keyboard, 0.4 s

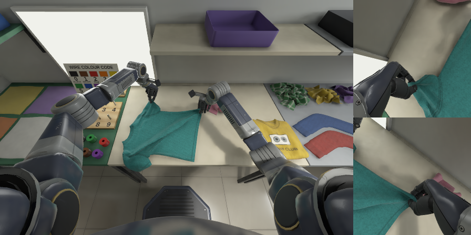R 137 589 449, -9 97 -22, 1 22 98, 0, tips 17 47 121, 21 59 126, 4 55 124, -13 53 122, -28 54 109. L -152 587 534, -18 93 -31, -46 -36 -81, 0, tips 15 -39 124, 16 -53 125, 6 -45 63, -10 -43 56, -22 -42 51. Base. Head 0 55. Camera 1401, 0 82 57, 100 0 0

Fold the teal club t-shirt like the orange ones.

R> a4 r18 s4 i2 L> a1 r41 w1 i7 q4 l3
